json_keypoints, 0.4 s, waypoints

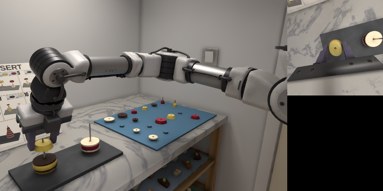R 700 382 97, 43 3 -90, 5 -100 0, 44. Base. Camera 174 530 352, 70 -67 -25, -69 -72 2
{"arm": {"points": [648.1, 379.2, 205.0, 698.4, 414.4, 97.0, 701.8, 350.2, 96.7]}, "base": [0.0, 0.0, 0.000]}

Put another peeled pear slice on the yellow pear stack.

{"arm": {"points": [648.4, 379.7, 172.8, 698.4, 414.2, 64.5, 701.8, 350.8, 64.5]}}
